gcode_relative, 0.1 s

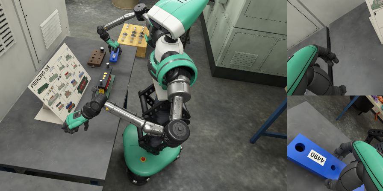R 291 -496 888, 0 1 -100, -98 20 0, 49, tips 15 17 124, 24 81 125, 6 82 125, -10 41 57, -22 41 52. L 504 355 1045, 0 -1 -100, -100 0 0, 54, tips 15 -12 124, 24 -81 126, 6 -82 126, -10 -40 66, -21 -39 59. Base. Camera 371 937 1849, -18 -69 -70, -98 15 11

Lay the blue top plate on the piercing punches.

T1 G91 G1 X0.4 Y2.5 Z19.0 A0.0 B0.0 C0.0 S34.5
T2 G91 G1 X0.0 Y0.0 Z0.0 A0.0 B0.0 C0.0 S54.4
